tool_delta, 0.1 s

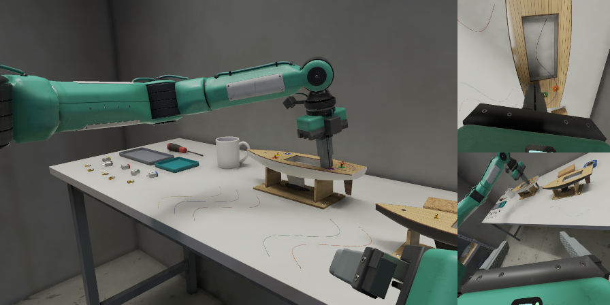R 133 178 233, -1 43 90, 89 42 -19, 110. L 220 245 825, 14 99 5, 87 -14 47, 1. Camera 1153, -1 25 97, 100 4 0

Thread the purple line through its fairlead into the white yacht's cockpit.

R500500500500500500500 L501500500500500500504
